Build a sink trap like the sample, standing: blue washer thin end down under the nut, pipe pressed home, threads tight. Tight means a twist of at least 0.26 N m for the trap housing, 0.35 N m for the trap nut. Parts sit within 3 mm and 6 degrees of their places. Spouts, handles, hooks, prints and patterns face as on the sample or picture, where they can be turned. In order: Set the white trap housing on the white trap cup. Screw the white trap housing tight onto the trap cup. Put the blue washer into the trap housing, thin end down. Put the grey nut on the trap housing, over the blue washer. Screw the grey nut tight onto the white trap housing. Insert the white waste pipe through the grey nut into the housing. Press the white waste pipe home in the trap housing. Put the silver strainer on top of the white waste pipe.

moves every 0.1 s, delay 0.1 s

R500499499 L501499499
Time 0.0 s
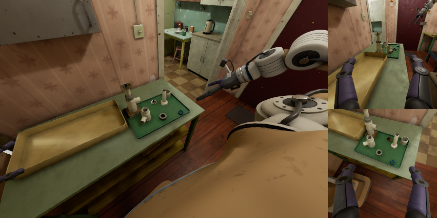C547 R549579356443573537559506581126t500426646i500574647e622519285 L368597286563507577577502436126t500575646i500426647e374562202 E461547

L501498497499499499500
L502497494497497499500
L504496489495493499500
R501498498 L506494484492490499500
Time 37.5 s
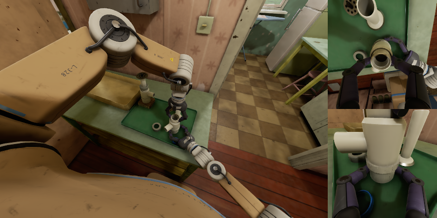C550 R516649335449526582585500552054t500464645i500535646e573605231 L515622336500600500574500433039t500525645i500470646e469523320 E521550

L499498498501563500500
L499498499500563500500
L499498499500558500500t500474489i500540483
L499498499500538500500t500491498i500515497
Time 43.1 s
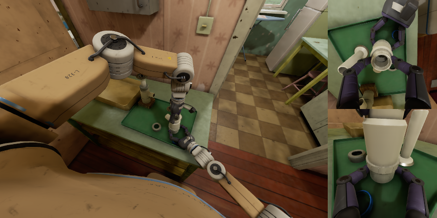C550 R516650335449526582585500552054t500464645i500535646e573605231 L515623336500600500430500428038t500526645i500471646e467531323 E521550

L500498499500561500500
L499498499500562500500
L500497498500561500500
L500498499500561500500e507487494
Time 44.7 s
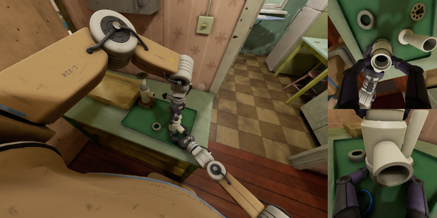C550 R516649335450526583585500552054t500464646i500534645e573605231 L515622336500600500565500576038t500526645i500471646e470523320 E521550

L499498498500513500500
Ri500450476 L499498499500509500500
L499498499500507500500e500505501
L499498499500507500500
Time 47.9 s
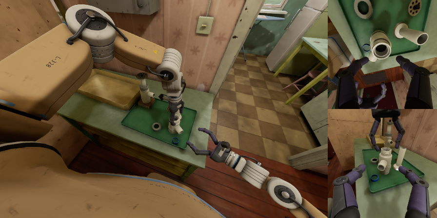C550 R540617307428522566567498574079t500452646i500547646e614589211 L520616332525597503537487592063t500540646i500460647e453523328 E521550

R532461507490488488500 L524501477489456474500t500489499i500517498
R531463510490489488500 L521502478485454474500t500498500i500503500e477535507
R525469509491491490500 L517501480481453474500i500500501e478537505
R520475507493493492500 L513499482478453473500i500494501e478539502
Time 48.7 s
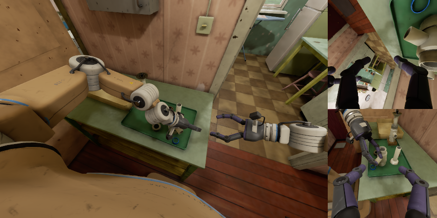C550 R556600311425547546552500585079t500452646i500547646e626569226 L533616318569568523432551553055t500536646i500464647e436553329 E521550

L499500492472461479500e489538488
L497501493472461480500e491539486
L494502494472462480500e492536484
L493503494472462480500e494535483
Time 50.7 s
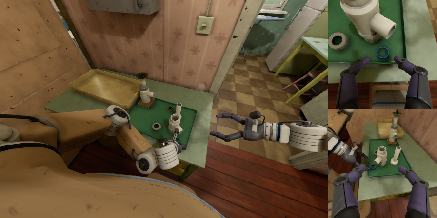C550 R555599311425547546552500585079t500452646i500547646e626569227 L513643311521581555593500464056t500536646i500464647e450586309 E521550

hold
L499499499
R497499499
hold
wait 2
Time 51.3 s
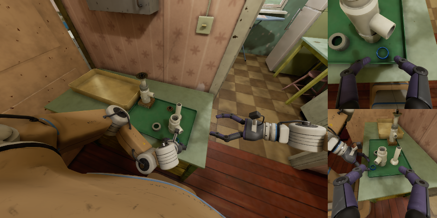C550 R555600311425547546552500585079t500452646i500547646e626569227 L513643311521581555593501464056t500536646i500464647e450586309 E521550

L500502501500500499500
L502506504
L503512509500499499500
L503515511
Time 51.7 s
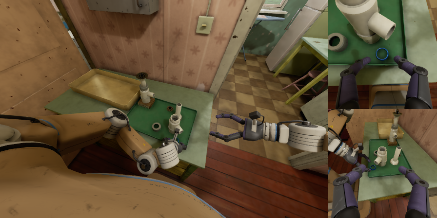C550 R555600311425547546552500585079t500452646i500547646e626569227 L515646313521581555593500464056t500536646i500464647e448591305 E521550

L502514510
L501510507
L500505504
L499501501
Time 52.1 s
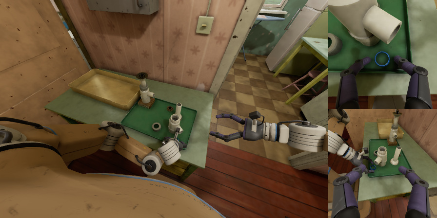C550 R555600311425547546552500585079t500452646i500547646e626569227 L516650317521581555593500464056t500536646i500464646e445597298 E521550

hold
Lt500495500i500505500
hold
hold
Lt500495500i500505500
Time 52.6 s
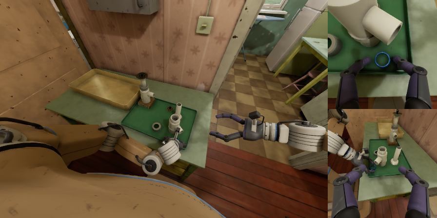C550 R555600311425547546552500585079t500452646i500547646e626569227 L516650317521581555593500464050t500532646i500465646e445597298 E521550

hold
Lt500495500
Lt500495500i500499500
Li500499500
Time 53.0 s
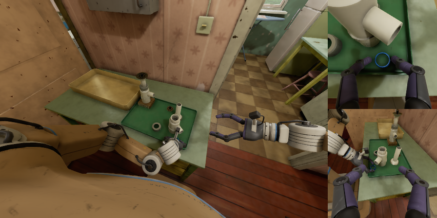C550 R555600311425547546552500585079t500452646i500547646e626569227 L516650317521581555593500464045t500528646i500467646e445597298 E521550

Lt500496500
Lt500495500
hold
Lt500495500
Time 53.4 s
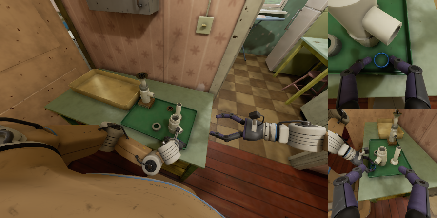C550 R555600311425547546552500585079t500452646i500547646e626569227 L516650317521581555593499464040t500523646i500466646e444597298 E521550

L498500499500499500500t500495500
Lt500495500
Lt500495500
Lt500495500
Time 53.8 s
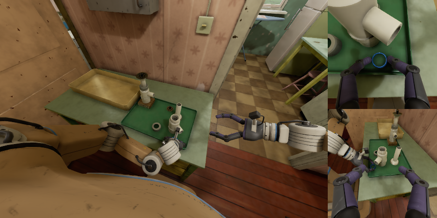C550 R555600311425547546552500585079t500452646i500547646e626569227 L516650317521581555594499465036t500518646i500466646e445597298 E521550

Lt500495500
Lt500495500
Lt500498499i500504500
Lt500495498i500510499
Lt500493497i500514498
Li500513498
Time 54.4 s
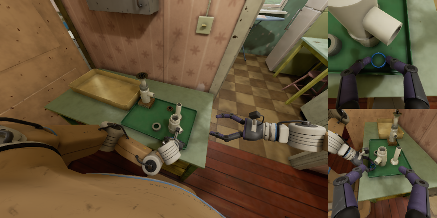C550 R555600311425547546552500585079t500452646i500547646e626569227 L516650317521581555594499465032t500515646i500467646e445597298 E521550

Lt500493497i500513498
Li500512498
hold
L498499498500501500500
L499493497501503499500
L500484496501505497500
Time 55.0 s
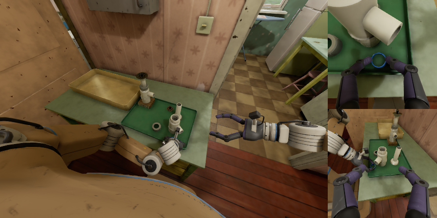C550 R555600311425547546552500585079t500452646i500547646e626569227 L516650317522580555593500463031t500515646i500467646e445596299 E521550

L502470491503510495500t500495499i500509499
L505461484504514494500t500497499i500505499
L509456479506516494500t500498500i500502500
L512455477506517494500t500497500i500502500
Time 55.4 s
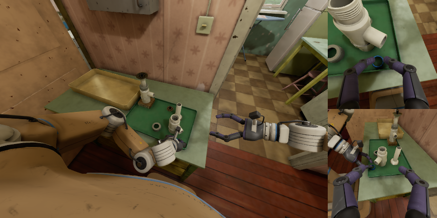C550 R555600311425547546552500585079t500452646i500547646e626569227 L519636311538575554585495448020t500511644i500474645e449582313 E521550

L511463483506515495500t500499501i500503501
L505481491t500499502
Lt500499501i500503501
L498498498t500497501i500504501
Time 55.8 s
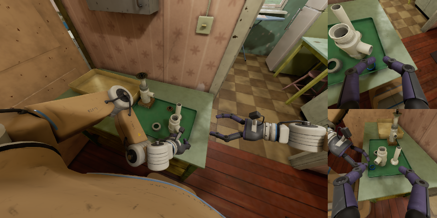C550 R555600311425547546552500585079t500452646i500547646e626569227 L522627307548570553577495437015t500508646i500477646e455571319 E521550

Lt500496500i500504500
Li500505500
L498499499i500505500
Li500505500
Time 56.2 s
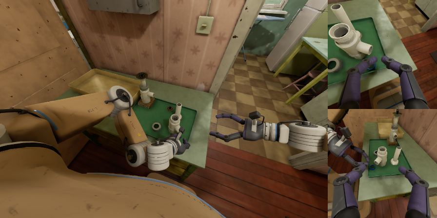C550 R555600311425547546552500585079t500452646i500547646e626569227 L522627307548570553577494437006t500505646i500482647e455571319 E521550

Li500505500
Rt500503500i500497501 Lt500505500
R498499499505498497500t500508500i500493501 L495502498499498501500t500521500i500490500
R497499498513496494500t500512499i500483499 L491506498498496502500t500529500i500478500
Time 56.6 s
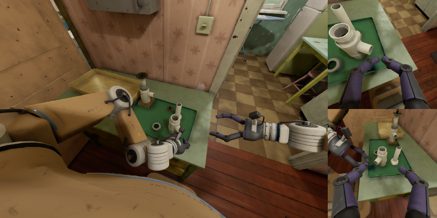C550 R555600311425547546551497586073t500455646i500545647e626569227 L522627307547571553578495437009t500511646i500485647e455572319 E521550

R494500497525493487500t500505500i500495500 L485513498497492503500t500526500
R493501497537490481500t500504500i500495500 L480520498495487505500
R492502497544488475500t500510499i500486498 L480524500494485506500
R491502496546488472500t500501500i500499500 L484525503495484506500e488529483
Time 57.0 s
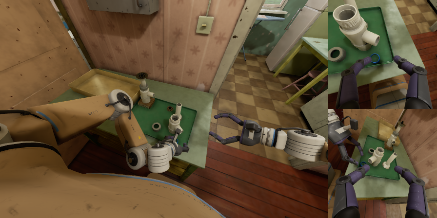C550 R553600311429541557533448579054t500463646i500535647e626572220 L515635308534577554587496451055t500536646i500465647e454576316 E521550

R491502496546489469500t500500501 L489522505496486506500
R491502497546491467500t500496501 L495516506497490504500
R491502497544493465500t500499500 L498508504498495502500
R490502497544494463500
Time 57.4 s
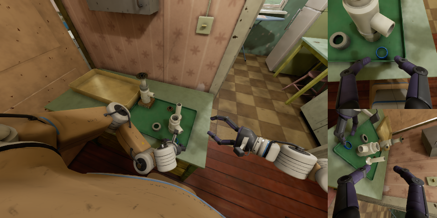C550 R550601310437531571489406532055t500463646i500535647e624577213 L513643310521581555593500464056t500537646i500464647e451586310 E521550

R490502496542495461500e490516487
R491503496541496459500
R491502497539498458500
R491503497538500456500
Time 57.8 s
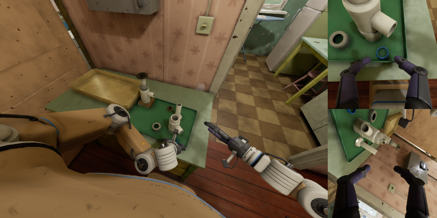C550 R547603309447520583438425478055t500463646i500536647e619584208 L513643310521581555593500464056t500537646i500464647e451586310 E521550

R491502497536502455500
R491502497534504454500
R490502497532505453500
R490502497529507454500
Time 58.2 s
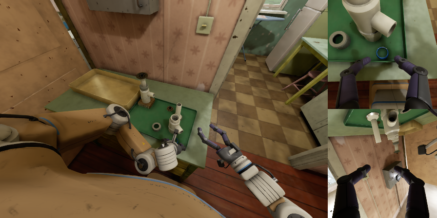C550 R544604309460508591409492460055t500463646i500536647e610593203 L513643310521581555593500464056t500537646i500464647e451586310 E521550

R492502498524506461500
R494501499516505471500e485511500
R496500499509503483500e492505502
R498499499504502493500e496502502
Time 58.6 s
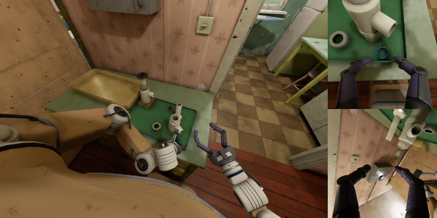C550 R542604309468501595413540470055t500463646i500536647e603598203 L513643310521581555593500464056t500537646i500464647e451586310 E521550

hold
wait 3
L499499500
L498500500
hold
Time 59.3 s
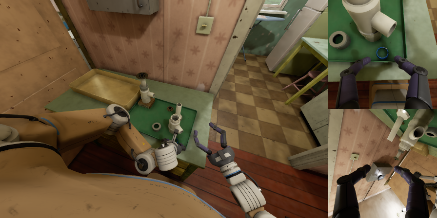C550 R542604308469500595413541471055t500463646i500536647e603598203 L513643310521581555593500464056t500537646i500464647e450586310 E521550

hold
hold
L500500501
L501503503
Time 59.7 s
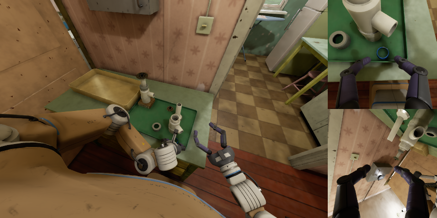C550 R542604308469500595413541471055t500463646i500536647e603598203 L513643311521581555593500464056t500537646i500464647e450586310 E521550

L502507505
L502511507
L502512508501500500500
L502512509
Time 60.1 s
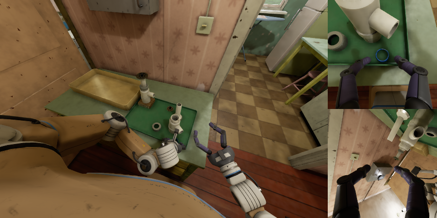C550 R542604308469500595413541471055t500463646i500536647e603598203 L514648314520581555594500465056t500537646i500464647e447592304 E521550

L502509507
L501506505
L500502502
hold
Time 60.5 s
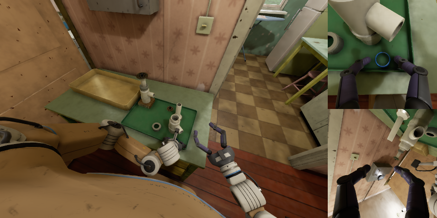C550 R542604309469500595413541471055t500463646i500536647e603598203 L515651316521581555594500465056t500536646i500464646e445596300 E521550

hold
Lt500495500i500505500
L499498500
hold
Lt500495500i500505500
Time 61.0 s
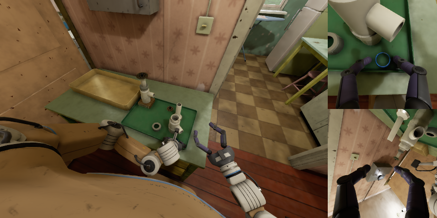C550 R542605309469500595413541471055t500463646i500536647e603598203 L515650316521581555593500465048t500532646i500468646e445596300 E521550

L500499498t500497500
L500500499t500494499i500509499
L499500499t500490498i500514497
L498501499
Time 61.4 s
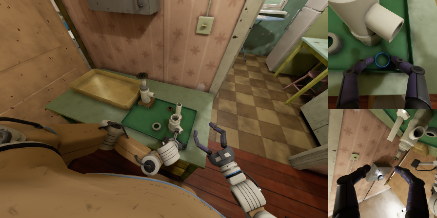C550 R542604308469500595413541471055t500463646i500536647e603598203 L515651316521581555593500464035t500527645i500476646e445596299 E521550

Li500508498
Lt500500501i500497501
Lt500499501i500499501
Lt500496499i500505499
Lt500493498i500511497
Lt500492498i500512497
Lt500492498i500512497
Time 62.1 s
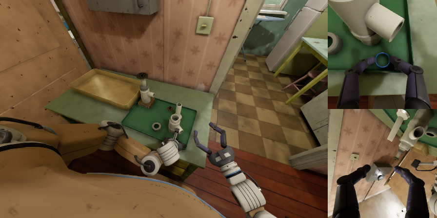C550 R542604309469500595413541471055t500463646i500536647e603598203 L515651316521581555593500464031t500525645i500477646e445597299 E521550

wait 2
L498498499t500493499i500509498
L498495499t500494499i500507499
L499492500t500495499i500506499
L500490499t500497499i500503499
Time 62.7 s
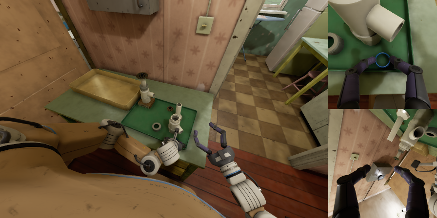C550 R542604309469500595413541471055t500463646i500536647e603598203 L515649316521581555593500464032t500524646i500476646e445595301 E521550

L500489499t500498499
L499489499
L499492499
hold
